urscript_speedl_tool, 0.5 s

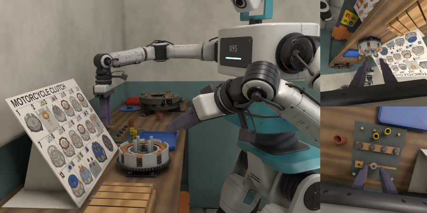R -234 317 1235, 0 100 0, -11 0 -99, 38. L 43 198 725, -54 50 68, -78 0 -62, 40. Base. Camera 1196, 0 20 98, 100 2 0

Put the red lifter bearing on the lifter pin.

speedl(in_tool([0.000, 0.000, 0.060, 0.00, 0.00, 0.00]), a=5) # right
rq_move(178) # right
speedl(in_tool([0.000, 0.000, 0.000, 0.00, 0.00, 0.00]), a=5) # left
rq_move(175) # left
set_base([0.000, 0.000, 0.000])
